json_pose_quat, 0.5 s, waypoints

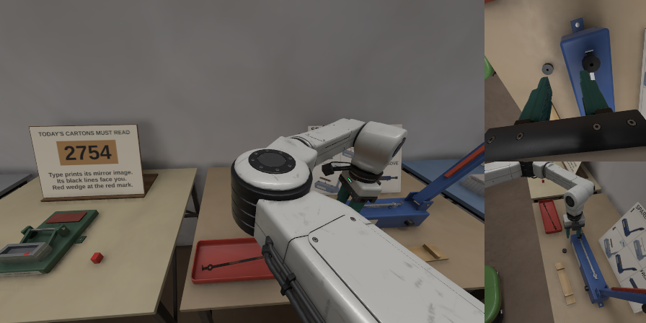R 811 -185 127, 1 0 -100, 98 -19 1, 42. Base. Camera 530 180 513, 83 -14 -54, -17 -99 0
{"arm": {"position": [0.811, -0.185, 0.127], "rotation": [0.003, 0.772, 0.635, 0.004], "gripper": 0.042}, "base": [0.000, 0.000, 0.000]}

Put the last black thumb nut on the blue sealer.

{"arm": {"position": [0.770, -0.187, 0.109], "rotation": [0.000, 0.439, 0.898, 0.003]}}
